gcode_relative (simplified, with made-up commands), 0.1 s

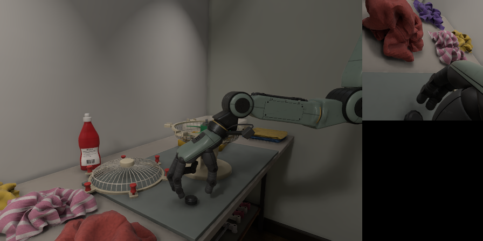R 612 264 56, -1 -1 -100, 90 44 -1, 59, tips 19 17 149, 30 95 150, 8 96 150, -13 48 80. Base. Camera 482 812 347, 29 -94 -17, -96 -29 0

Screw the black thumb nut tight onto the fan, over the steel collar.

G91 G1 X2.9 Y0.9 Z-7.2 A0.0 B0.0 C0.0 S54.8
M100 (thumb) -0.2 4.4 0.0
M100 (index) 0.0 -4.2 0.0
M100 (middle) 0.0 -2.5 -0.2
